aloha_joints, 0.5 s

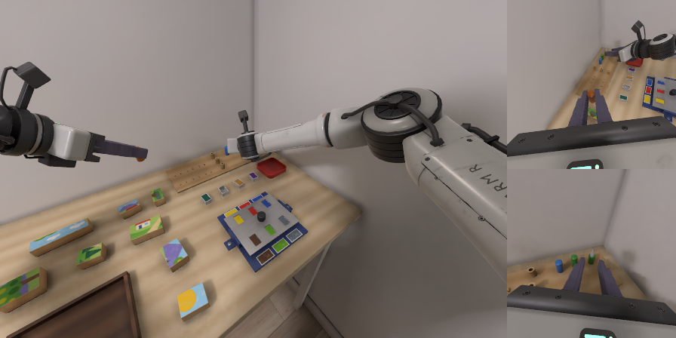R joints 100 10 -128 65 -137 45 99, 782 -121 897, 86 -10 -50, -11 -99 0, 33. L joints 126 59 -119 111 -88 37 20, 581 177 1028, 63 -44 -64, -57 -82 0, 16. Torso joints 289. Base. Head -12 38. Camera 154 -18 1271, 77 -16 -62, -21 -98 0
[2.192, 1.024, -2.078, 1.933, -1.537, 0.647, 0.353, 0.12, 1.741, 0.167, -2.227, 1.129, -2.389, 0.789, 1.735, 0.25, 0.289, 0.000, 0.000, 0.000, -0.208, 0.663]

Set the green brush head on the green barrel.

[2.194, 1.022, -2.077, 1.931, -1.534, 0.650, 0.352, 0.00, 1.697, 0.142, -2.212, 1.025, -2.372, 0.745, 1.681, 0.25, 0.288, 0.000, 0.000, 0.000, -0.208, 0.663]
